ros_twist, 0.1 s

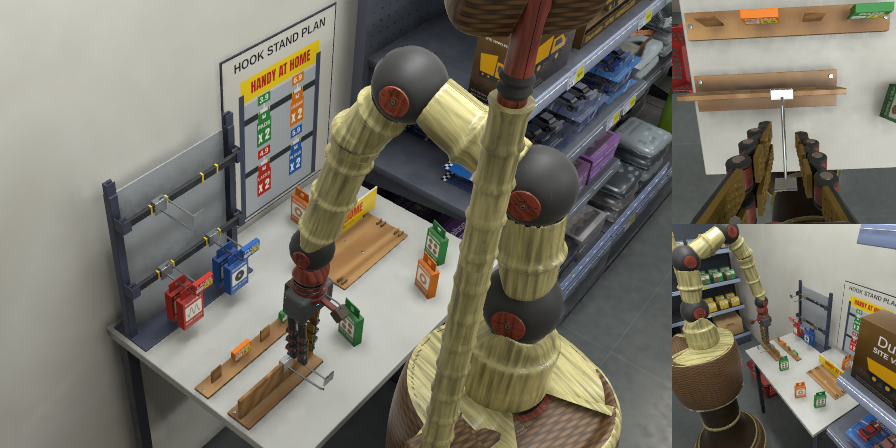R 378 181 140, 3 1 -100, 31 -95 0, 24. Camera -554 788 1447, 61 -44 -66, -54 -84 6

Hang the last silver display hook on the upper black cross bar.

twist: {linear: {x: 0.000, y: 0.000, z: -0.052}, angular: {x: 0.00, y: 0.00, z: 0.00}}
gripper: {position: 0.024}
